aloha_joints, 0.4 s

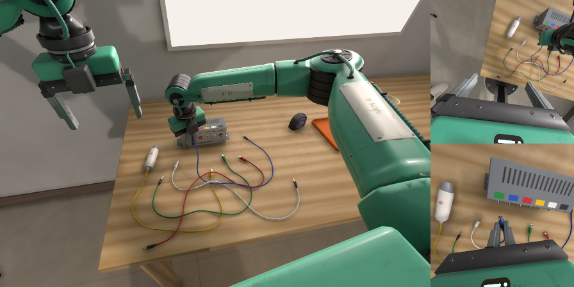R joints 95 24 -104 89 -89 81 -129, 629 -96 81, 2 -7 -100, 24 -97 8, 9. L joints 114 31 -88 107 -66 98 -102, 494 87 335, 0 0 -100, 0 -100 0, 110. Torso joints 581. Camera 133 -24 574, 67 -21 -71, -30 -95 0
[1.992, 0.542, -1.530, 1.859, -1.152, 1.710, -1.787, 1.00, 1.652, 0.425, -1.814, 1.557, -1.551, 1.417, -2.255, 0.09, 0.581]

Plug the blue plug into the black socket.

[1.992, 0.542, -1.530, 1.857, -1.152, 1.711, -1.788, 1.00, 1.681, 0.563, -1.834, 1.622, -1.538, 1.424, -2.116, 0.00, 0.580]
